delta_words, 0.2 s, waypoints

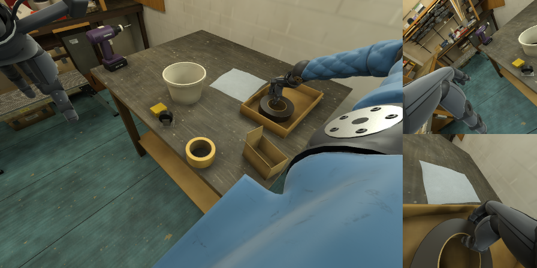R 328 511 661, 0 100 0, 2 0 100, 26, tips 17 26 123, 25 68 125, 6 68 124, -14 63 121. L -259 206 264, 0 100 0, 69 0 -72, 96, tips 17 13 122, 29 -106 123, 6 -107 125, -18 -107 121. Camera 552, 0 75 66, 100 0 0

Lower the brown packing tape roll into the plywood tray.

R down 5 near 1 tipaway 0 close 14t500504499i500498499m500499500r500500500 L up 1 near 1 tipaway 0
